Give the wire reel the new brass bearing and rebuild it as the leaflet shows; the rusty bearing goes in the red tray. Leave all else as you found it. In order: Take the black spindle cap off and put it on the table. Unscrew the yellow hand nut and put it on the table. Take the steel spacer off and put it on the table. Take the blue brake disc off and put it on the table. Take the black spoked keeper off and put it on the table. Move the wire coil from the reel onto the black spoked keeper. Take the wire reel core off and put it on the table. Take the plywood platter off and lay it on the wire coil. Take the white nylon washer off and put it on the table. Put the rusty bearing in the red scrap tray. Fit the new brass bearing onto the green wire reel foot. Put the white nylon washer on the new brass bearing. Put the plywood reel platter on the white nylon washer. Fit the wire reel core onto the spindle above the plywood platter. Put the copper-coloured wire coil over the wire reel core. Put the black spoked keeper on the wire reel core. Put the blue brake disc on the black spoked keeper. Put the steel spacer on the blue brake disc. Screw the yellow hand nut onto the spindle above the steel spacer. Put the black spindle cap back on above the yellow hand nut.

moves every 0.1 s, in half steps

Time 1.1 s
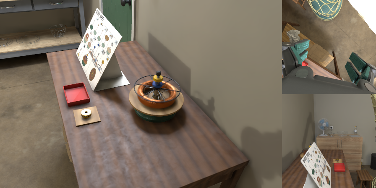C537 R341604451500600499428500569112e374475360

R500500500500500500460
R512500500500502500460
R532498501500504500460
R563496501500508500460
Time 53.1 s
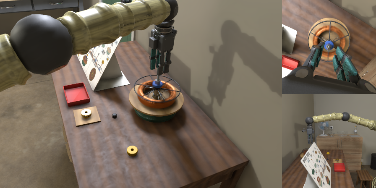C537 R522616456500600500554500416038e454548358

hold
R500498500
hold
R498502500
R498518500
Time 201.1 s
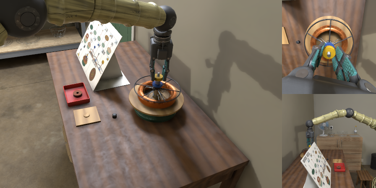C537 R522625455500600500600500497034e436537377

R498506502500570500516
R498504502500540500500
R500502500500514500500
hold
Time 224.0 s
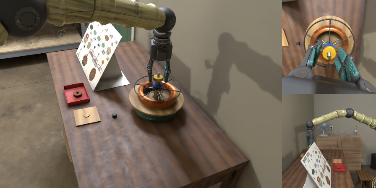C537 R522626455500600500599500511050e437538377

R500500500500400500500
R498500500500398498500e519502479
R500500500500398498500
R500498500500398500500
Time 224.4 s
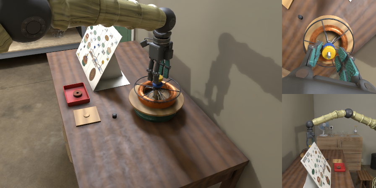C537 R522626456500600500562500578050e440539372

R498500500498398500500
R498500500498398500500
R498500500500398500500e519510479
R500500500500398500500
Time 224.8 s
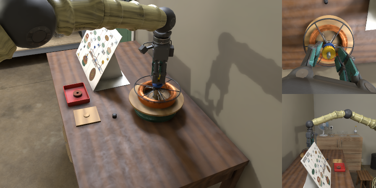C537 R522626456500600500489500599050e444540369

R500500500500398500500
R500500500500398500500
R498498500500398500500
R498498500500400500500e514512484
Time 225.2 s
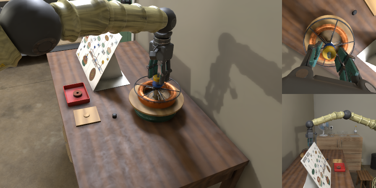C537 R522626455500600500421500562050e447542365

R500500500500400500500
R500500500500398498500
R498500500500398498500
R498498500500398500500
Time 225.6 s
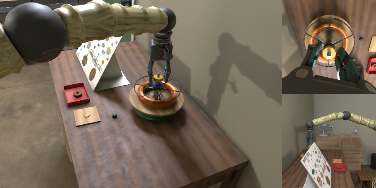C537 R522626456500600500401500489050e450544362

R500500500498398500500e512518490
R500500500500398500500
R500500500500398500500
R498498500500398500500
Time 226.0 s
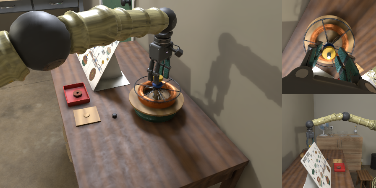C537 R523626455500600500438500421050e452548360

R498500500500398500500e510514487
R500500500500400498500
R500500500500412498500
R498498502500432500500
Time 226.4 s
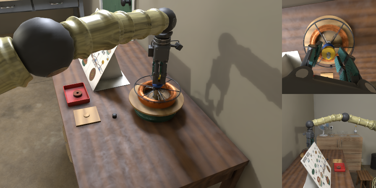C537 R523626455500600500508500400050e454550358

R498498502500462500500
hold
hold
R498500500500500500476
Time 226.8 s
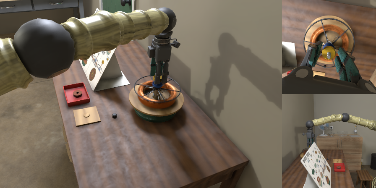C537 R522626456500600500524500403050e454550358

R498500500
hold
hold
hold
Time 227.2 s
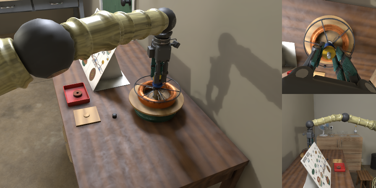C537 R522626456500600500525500403035e454550358

hold
R500498500500530500500
R500498500500560500500e499500504
R500498500500582500500
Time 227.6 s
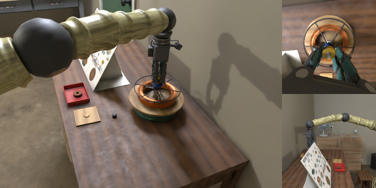C537 R522626456500600500494500400035e454550358

R500498500500596500500
R500498500500600500500
R500498500500602500500
R500498500500602500500
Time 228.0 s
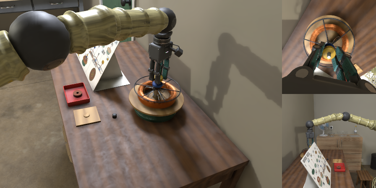C537 R522626456500600500426500433035e452548361

R500498500500602500500e491490507
R500498500500602500500
R500498500500602500500
R500498500500602500500
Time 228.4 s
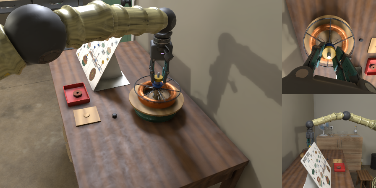C537 R522626455500600500400500505035e450545363

R500498500500602500500
R500498500500604500500e489490508
R500498500500602500500
R500498500500602500500
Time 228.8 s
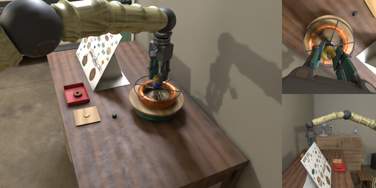C537 R522626455500600500433500574035e447543366

R500498500502602500500
R500498500502602500500
R500498500500602500500e488492512
R500498500500602500500
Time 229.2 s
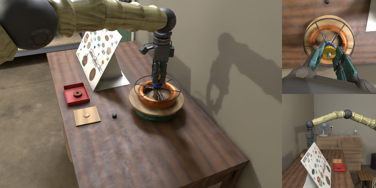C537 R522626455500600500506500600035e444541369

R500498502502602500500
R500498502500602500500
R500498502500602500500
R500498502502602498500
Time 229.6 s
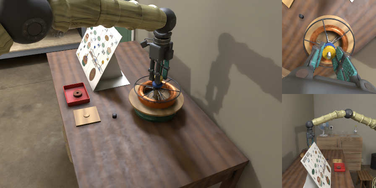C537 R522626455500600500575501567035e440539373

R500498500500602500500e484494512
R500498500500602500500
R498498502500600500500
R498498502500592500500
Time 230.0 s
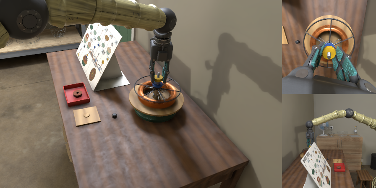C537 R522626455499600500600501498036e437538377

R498498502500572498500
R498498502500544498500
hold
R498498502500504500500
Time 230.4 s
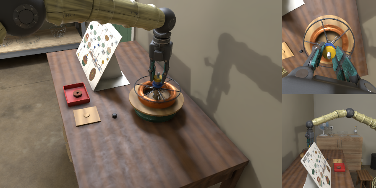C537 R522626455500600500596500473034e435538379

hold
hold
R498496502
R498494502
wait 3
R498496502
R498500502500502500517
hold
hold
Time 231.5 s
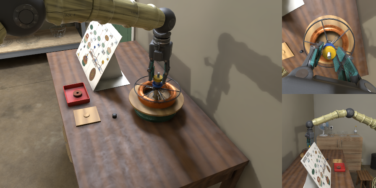C537 R522626456500600500596500473052e435538379

R500500500
hold
hold
hold
R498480500
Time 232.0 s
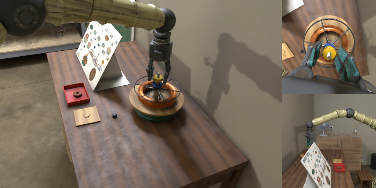C537 R522626456500600500596500472052e435538379

R498456500
R490432497500496500500
R477424491500492500484e485444478
R446450480500482500500
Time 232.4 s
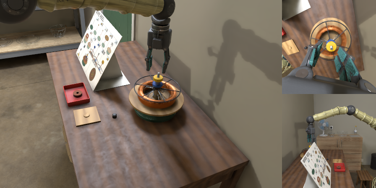C537 R519612454500600500597500477042e432530376

R420486468500470500500
R408518464500468500500
R412538467500468500500
R420554468498470502500e482456473
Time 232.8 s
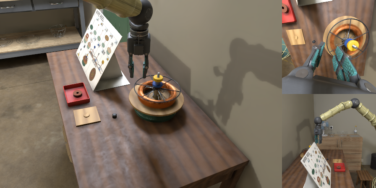C537 R499618446501600501600499501036e424510368

R426562469498472502500e489470476
R431570474500474502500e494482485
R435576476500478502500e499494494
R444584480500480500500e504506501
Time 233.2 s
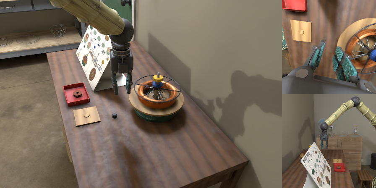C537 R484634440500600500598500520036e422506365

R454590481500484500500e511518508
R468590485500488502500
R479586491500492502500
R488566496
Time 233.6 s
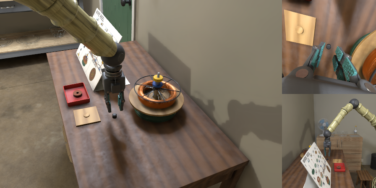C537 R478654437499600500596501528036e425512368

R496540499
R498516500
hold
R500500500
hold
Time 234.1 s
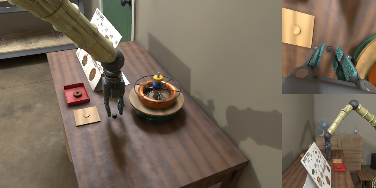C537 R478657437500600500596500528036e426514370

hold
hold
R500516502
R500532502
R502534502
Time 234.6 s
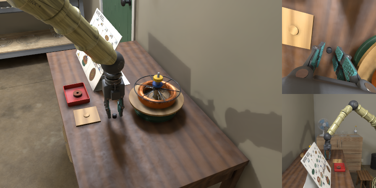C537 R478661438499600500596501528036e427517372

R502522502e510514503
R498510500e506508501
Re502502500
R498500500
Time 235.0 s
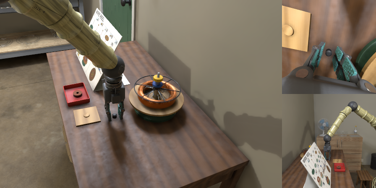C537 R478664438499600500596500528036e428519372

R500500500500500500472
hold
hold
hold
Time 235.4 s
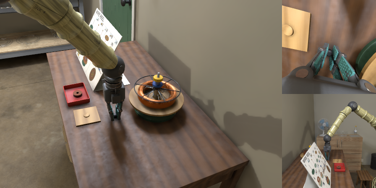C537 R478664438499600500596501528015e428519372

hold
hold
R500478500
R500454500
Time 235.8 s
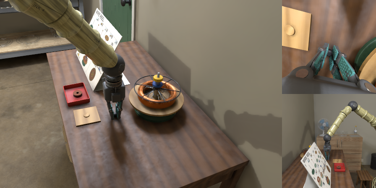C537 R478661438500600500596500528015e428518372

R508426503
R517408507e486460472
R529402510e492466471
R540406514e497476477
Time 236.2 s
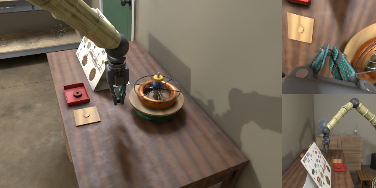C537 R483641439500600500596500528014e425510366

R550410517e503488482
R556416520e506498489
R563422523e513510496
R571428527e518522503
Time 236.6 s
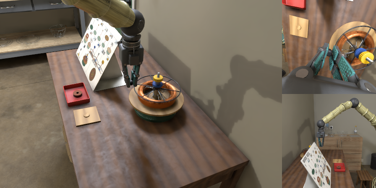C537 R496623444499600500596501528014e426509364

R575436527e523534509
R579442528500500498500e526544516
R583448528e529558522
R582458530e532574529
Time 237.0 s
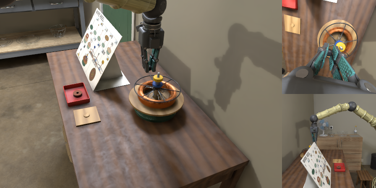C537 R514610450499600500596501528014e432519367

R567480524
R548500517
R525510510
R505512505
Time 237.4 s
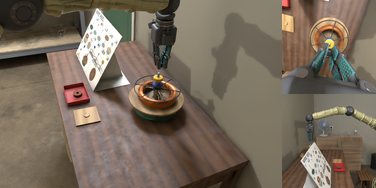C537 R523610454500600500596500528014e437532372

R498510502
R498508500
R500506500
hold
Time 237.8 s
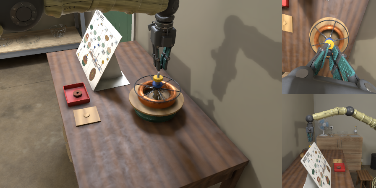C537 R523611454500600500596500528014e437532372

hold
hold
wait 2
R495514505
R492526511
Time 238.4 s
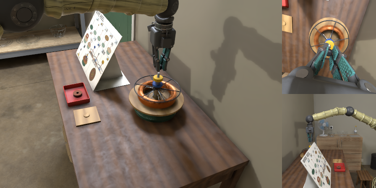C537 R522613454500600500596500528014e437533372

R495530509
R499526506
R500518500
R500512500
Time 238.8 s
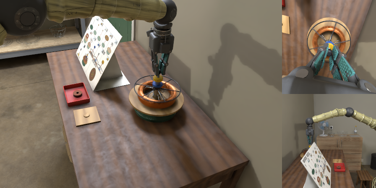C537 R522618455500600500596500528014e437535374

R498506500
hold
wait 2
R498502502
R498506502
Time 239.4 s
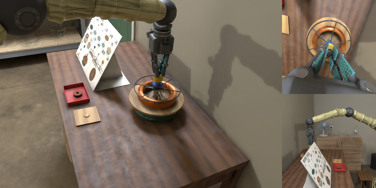C537 R522619455500600500596500528014e438535374

R498510500
R498512502
R498514502
R498516502
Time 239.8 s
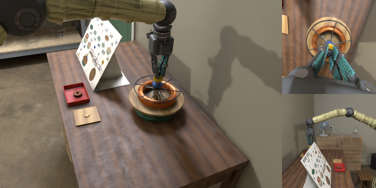C537 R522620455501600500596499528014e438536374

hold
R498516502
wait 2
R498510502
R498504502
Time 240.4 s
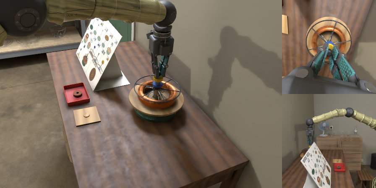C537 R522620455500600500596500528014e438536374

R498500502
R498494502
hold
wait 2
R496496501
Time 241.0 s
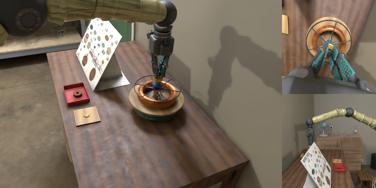C537 R522620455500600500596500528014e438536374

R496500501500500500521
hold
hold
hold
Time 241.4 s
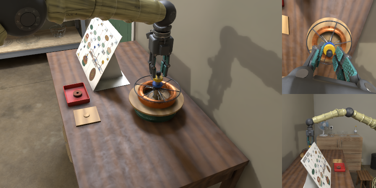C537 R522620456500600500596500528036e438536374

R500498500
R500484500
R498466500500500500540
R489444494500500500540
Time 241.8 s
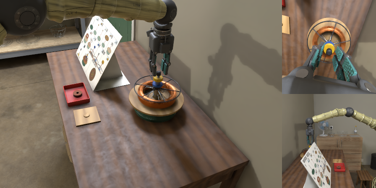C537 R522617456500600500596500528036e437534374

R478428487500500500540
R459428478500500500540e475420466
R440438469500500500540e468406457
R431446463498500500540e458404453
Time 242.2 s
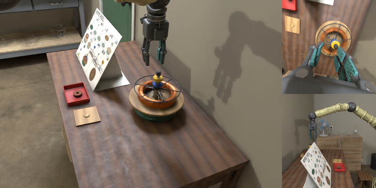C537 R514603451500600501596500528057e431517367

R429452461498500500540
R433456464500500502536
R440462467500500502500
R459472476
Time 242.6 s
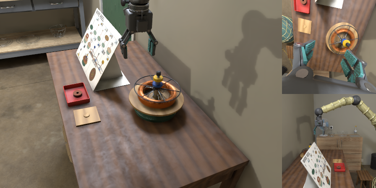C537 R499593442501600501596499528100e422500357

R475480488
R490490497
hold
hold
